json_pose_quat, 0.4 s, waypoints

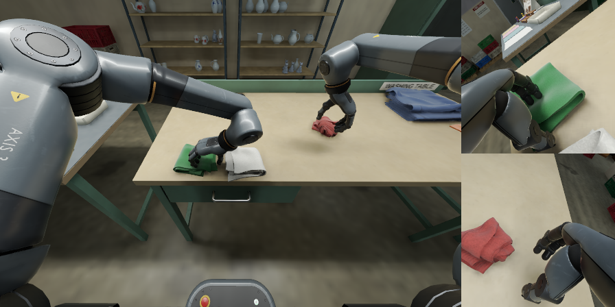R 637 -376 910, 24 10 -96, -44 -88 -20, 55, tips 17 11 124, 27 82 125, 6 82 125, -16 82 121. L 513 82 822, 11 12 -99, -11 -99 -13, 61, tips 17 -8 124, 27 -85 124, 6 -85 124, -16 -86 121. Base. Head 0 45. Camera 131 0 1238, 71 0 -71, 0 -100 0
{"right": {"position": [0.637, -0.376, 0.910], "rotation": [0.078, -0.963, 0.235, -0.108], "gripper": 0.055, "thumb": [0.017, 0.011, 0.124], "index": [0.027, 0.082, 0.125], "middle": [0.006, 0.082, 0.125], "ring": [-0.016, 0.082, 0.121]}, "left": {"position": [0.513, 0.082, 0.822], "rotation": [0.064, -0.995, 0.056, -0.050], "gripper": 0.061, "thumb": [0.017, -0.008, 0.124], "index": [0.027, -0.085, 0.124], "middle": [0.006, -0.085, 0.124], "ring": [-0.016, -0.086, 0.121]}, "base": [0.000, 0.000, 0.000], "head": [0.002, 0.787]}

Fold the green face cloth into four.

{"right": {"gripper": 0.054, "index": [0.026, 0.083, 0.124]}, "left": {"position": [0.514, 0.085, 0.819], "rotation": [0.067, -0.995, 0.057, -0.052], "gripper": 0.051, "thumb": [0.017, -0.011, 0.123], "index": [0.026, -0.078, 0.125], "middle": [0.006, -0.079, 0.125], "ring": [-0.016, -0.079, 0.121]}}
